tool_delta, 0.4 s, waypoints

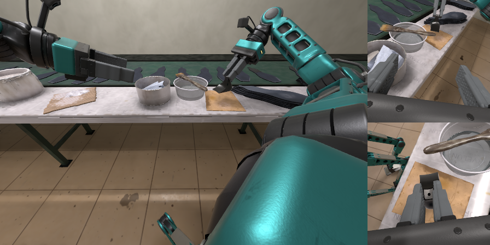R 171 173 478, -59 74 -32, -47 0 88, 17. L -152 106 336, 81 39 43, 47 0 -88, 94. Camera 277, 0 65 76, 100 0 0

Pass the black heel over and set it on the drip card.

R473500528500500500483 L500500500
